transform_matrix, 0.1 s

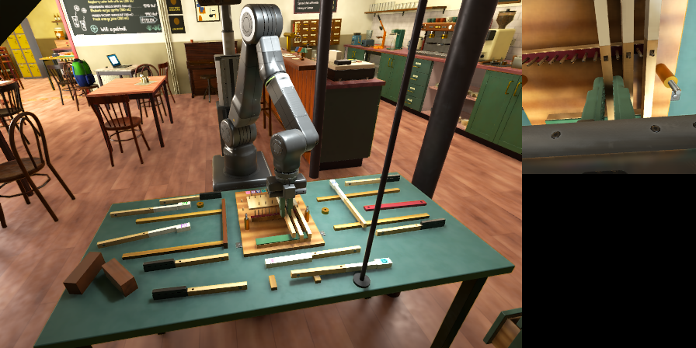R 474 102 807, 3 -1 -100, 0 100 -1, 9. Base. Camera 1131 -67 1323, -86 13 -49, 16 99 -3
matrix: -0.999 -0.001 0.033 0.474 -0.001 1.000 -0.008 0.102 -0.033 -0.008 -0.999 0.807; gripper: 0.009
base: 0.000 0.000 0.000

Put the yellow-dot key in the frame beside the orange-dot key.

matrix: -1.000 -0.001 0.005 0.475 -0.001 1.000 -0.003 0.103 -0.005 -0.003 -1.000 0.800; gripper: 0.000
